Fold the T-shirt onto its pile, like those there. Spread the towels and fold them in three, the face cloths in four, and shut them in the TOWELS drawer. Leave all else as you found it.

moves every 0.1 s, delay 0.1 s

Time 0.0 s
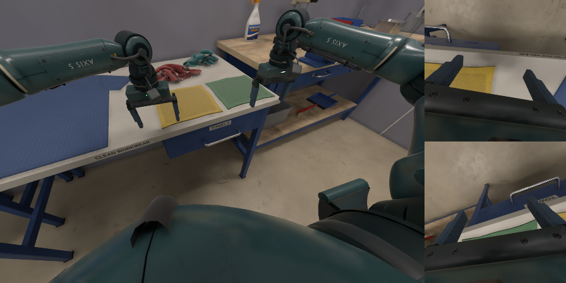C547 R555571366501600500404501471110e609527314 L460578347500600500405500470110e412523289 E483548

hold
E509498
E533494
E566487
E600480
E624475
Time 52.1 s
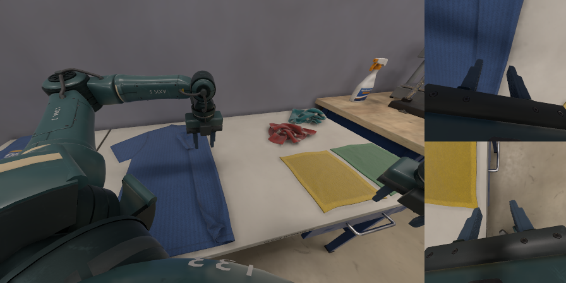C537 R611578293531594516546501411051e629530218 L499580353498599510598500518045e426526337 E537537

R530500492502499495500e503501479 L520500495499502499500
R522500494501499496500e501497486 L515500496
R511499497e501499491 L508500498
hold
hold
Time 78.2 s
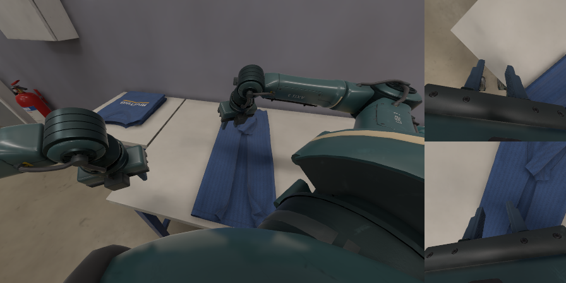C543 R519582363486591540595500532039e600539329 L450583306488595529592500538038e394529249 E464543

R454498483500489500500 L453498496503492502500
R453499484500489500500 L453498495503492502500
R454499485500490500500 L454498495503492502503
R458499487500491500500 L457499494503493502500
R461499489500492501500 L461499495503494502500
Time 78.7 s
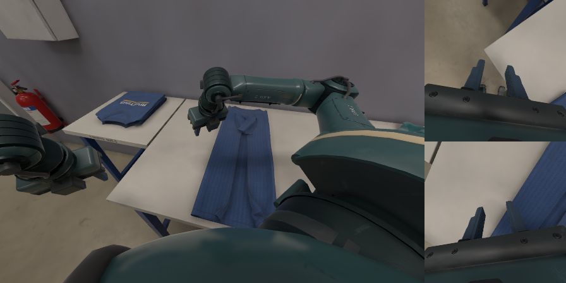C543 R494581355479591537587500550039e580542342 L425581304480592533586500552040e384530232 E464543

R470500491500494501500 L470500495502495502500
R479500494500496500500 L478500497501497502500
R490500497500498500500e493473502 L489500498501498501500e499501494
R496500499 Le500497497
L500499500500500500500
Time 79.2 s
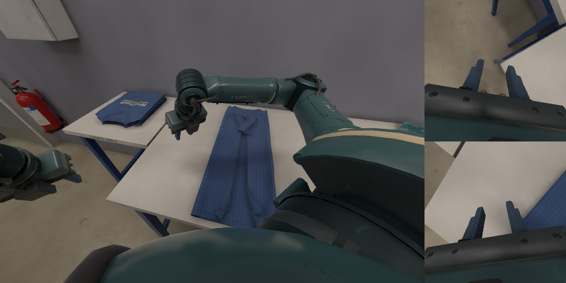C543 R480581350476591534581500558039e567538346 L411581301475591534581500558041e381532222 E464543

L500499501
hold
hold
B500500495
B501500485
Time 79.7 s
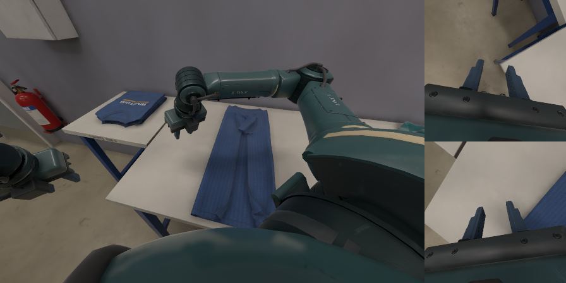C542 R480580350475591535581500558039e567535346 L411580301475591534581500558041e381530222 E464543

B502500473
B502500463
B502501454
B503501444
B504500436
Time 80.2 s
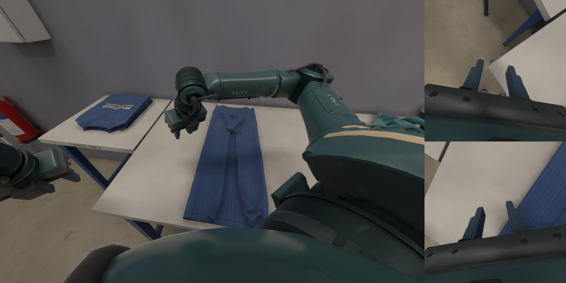C543 R480580350475591534581500558039e567535346 L411580301475591534581500558041e381530222 E464543

B504500431
B504500427
L500500499 B504501422
B504501420
B504500419
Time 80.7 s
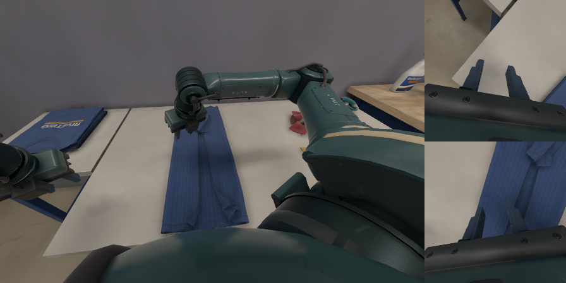C542 R480580350475591535581500558039e567535346 L411580301475591534581500558041e381530222 E464543

B504500421
B504500425
B504501429
B504501435
B503500441
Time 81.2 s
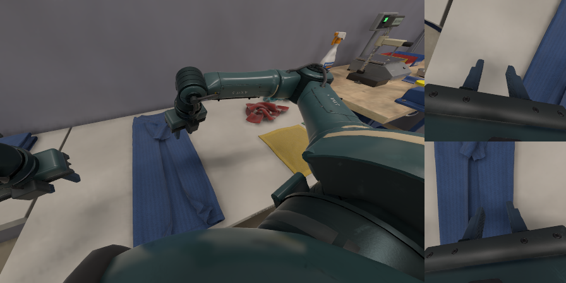C543 R480580350475591534581500558039e567535346 L411580301475591534581501558041e381530222 E464543

B502500450
B502500458
B502501469
B501500480
R500500500 B500500491
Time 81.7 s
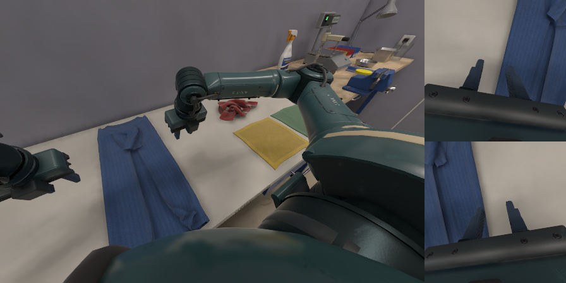C543 R480580350475591534581500558039e567535346 L411580301475591534581501558041e381530222 E464543

hold
hold
hold
hold
E501500
